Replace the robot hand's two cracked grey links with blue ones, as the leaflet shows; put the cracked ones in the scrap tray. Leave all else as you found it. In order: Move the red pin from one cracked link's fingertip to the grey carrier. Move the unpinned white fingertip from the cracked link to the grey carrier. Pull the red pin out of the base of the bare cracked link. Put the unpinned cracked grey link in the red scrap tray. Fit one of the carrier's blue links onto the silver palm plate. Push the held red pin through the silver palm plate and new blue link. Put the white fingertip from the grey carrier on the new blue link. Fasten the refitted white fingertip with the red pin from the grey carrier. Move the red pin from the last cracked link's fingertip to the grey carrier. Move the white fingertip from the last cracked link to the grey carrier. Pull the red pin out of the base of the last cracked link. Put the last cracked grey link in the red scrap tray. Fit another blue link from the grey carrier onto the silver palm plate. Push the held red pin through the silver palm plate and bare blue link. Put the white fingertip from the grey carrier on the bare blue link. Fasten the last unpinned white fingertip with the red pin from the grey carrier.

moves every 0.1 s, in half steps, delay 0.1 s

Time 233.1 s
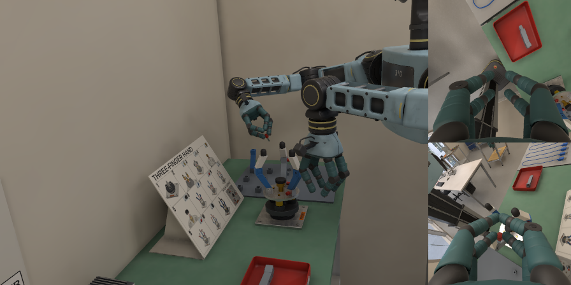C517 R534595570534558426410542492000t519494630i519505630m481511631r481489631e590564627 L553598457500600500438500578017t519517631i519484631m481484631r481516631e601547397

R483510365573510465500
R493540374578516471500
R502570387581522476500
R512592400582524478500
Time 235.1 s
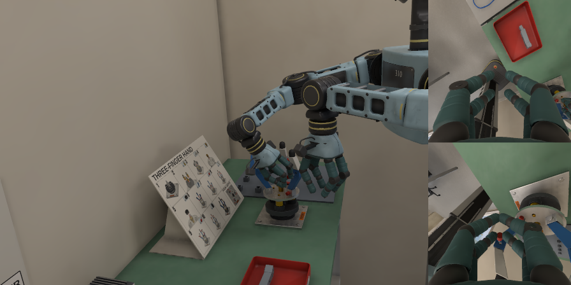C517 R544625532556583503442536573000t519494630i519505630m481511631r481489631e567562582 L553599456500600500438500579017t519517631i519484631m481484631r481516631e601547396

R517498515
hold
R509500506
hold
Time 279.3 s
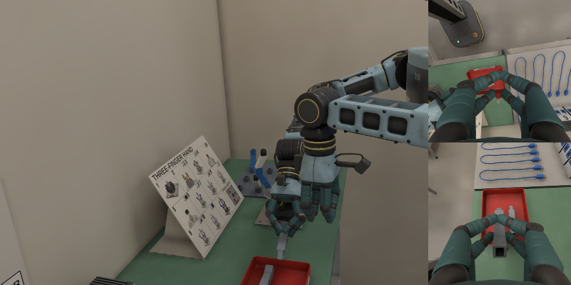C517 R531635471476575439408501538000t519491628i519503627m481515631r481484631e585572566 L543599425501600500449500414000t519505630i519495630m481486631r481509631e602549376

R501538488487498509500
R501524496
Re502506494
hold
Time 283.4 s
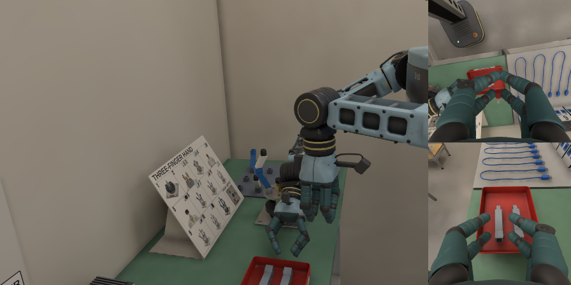C517 R532647471473567431407500537029t519478631i519523631m481522631r481477631e589581567 L543599425501600500449500414000t519505630i519495630m481486631r481509631e602549376

R518390583521498489500
R517390593524498488500e500410572
R517392602524500486500
R518398606526500486500
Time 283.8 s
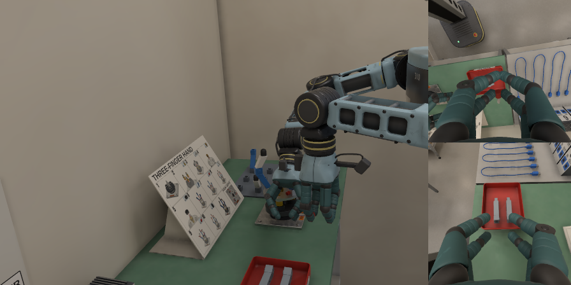C517 R535627487477577441407501537029t519477631i519523631m481522631r481477631e588567581 L543599425501600500449500414000t519505630i519495630m481486631r481509631e602549376

R517402610529500485500
R517410616531500485500
R518414620531502485500
R517422624531502485500e532436543
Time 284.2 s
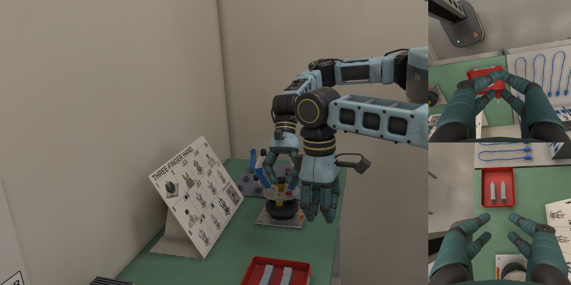C517 R537611507482587455408501538029t519477631i519523631m481522631r481477631e591554592 L543599425501600500449500414000t519505630i519495630m481486631r481509631e602550376

R518430629533504486500
R517442633533504486500
R518454637533506486500
R517468641533506486500
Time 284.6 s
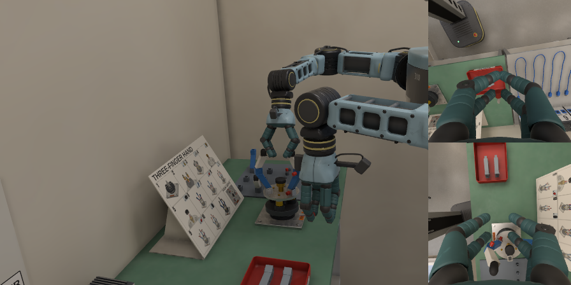C517 R540599529488595472409501541029t519477631i519523631m481522631r481477631e598544600 L543599425501600500449500414000t519505630i519495630m481486631r481509631e602549376

R517484643531508485500e539476533
R514504644528510487500e536488530
R513524642526510488500e536500530
R510546637521508491500e534514529
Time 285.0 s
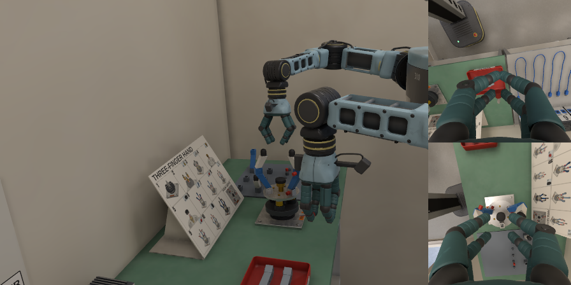C517 R542598554494599489411500546029t519477631i519523631m481522631r481477631e605540607 L543599425501600500449500414000t519505630i519495630m481486631r481509631e602549376

R508566628516506494500
R505586617510506494500
R500602605
R497610590
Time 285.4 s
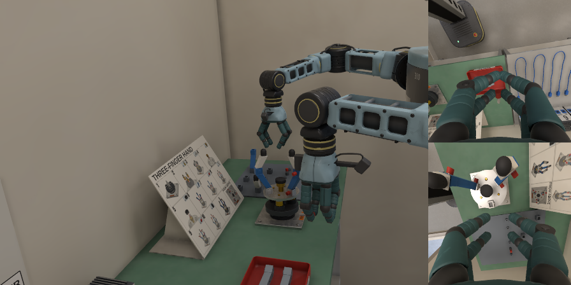C517 R543610576498600497413500550029t519477631i519523631m481522631r481477631e611544612 L543599425501600500449500414000t519505630i519495630m481486631r481509631e602549376

R495614573502502501500
R494600556e491534496
R494578538
R496550522
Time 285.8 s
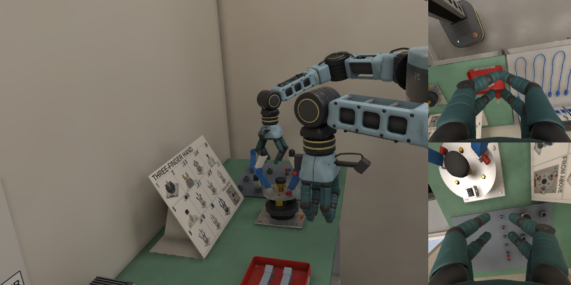C517 R542627588499600498414500551029t519477631i519523631m481522631r481477631e612551613 L543599425501600500449500414000t519505630i519495630m481486631r481509631e602549376

R499524510
hold
hold
R502500501
hold
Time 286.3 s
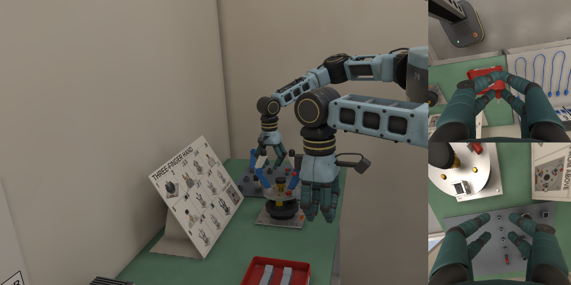C517 R541633590499600498414500551029t519477631i519523631m481522631r481477631e611553613 L543599425501600500449500414000t519505630i519495630m481486631r481509631e602549376

B500497501
B499489505
B499477510
B499465515
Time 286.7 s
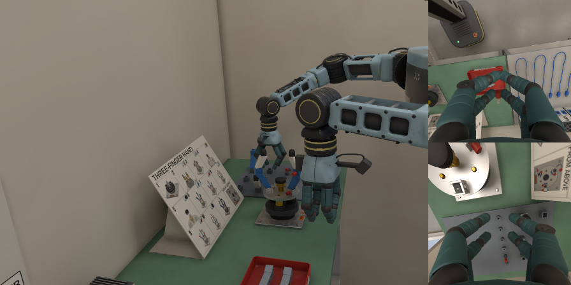C517 R540633591499600499413499550029t519477631i519523631m481522631r481477631e611553614 L544599426501600500450501414000t519505630i519495630m481486631r481509631e603549377

B499456519
B498449522
B498443524
B498441525
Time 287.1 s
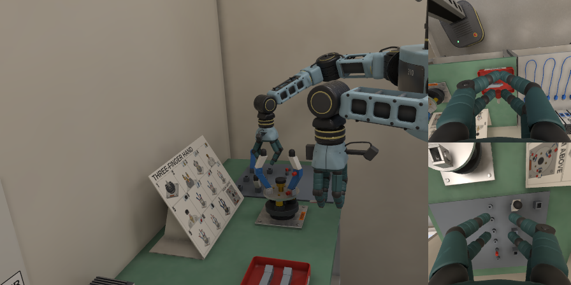C517 R539633606499600498410500544029t519477631i519523631m481522631r481477631e609553630 L554598441501600500455500411000t519505630i519495630m481486631r481509631e613549393

B498443525
B498446523
B499451521
B499460518
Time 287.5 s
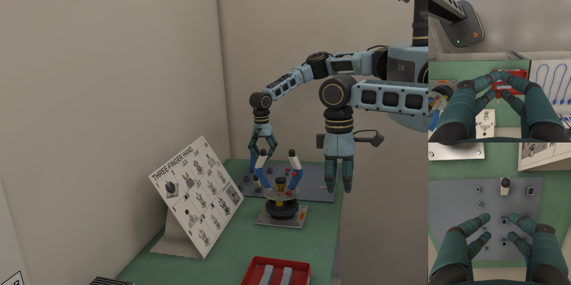C517 R537633619499600498408500538029t519477631i519523631m481522631r481477631e604553650 L562598456501600500461500408000t519505630i519495630m481486631r481509631e627549414

B499470513
B499481508
hold
hold
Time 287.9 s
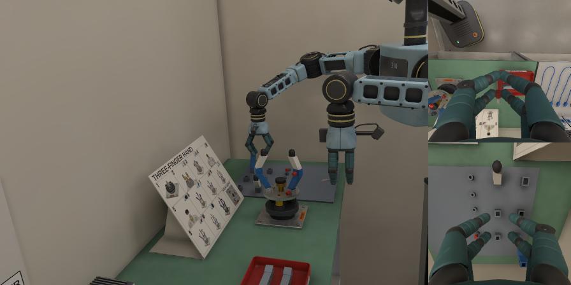C517 R535633629499600497406500534029t519477631i519523631m481522631r481477631e600553662 L567598466501600499465500406000t519505630i519495630m481486631r481509631e633549427

hold
hold
hold
hold
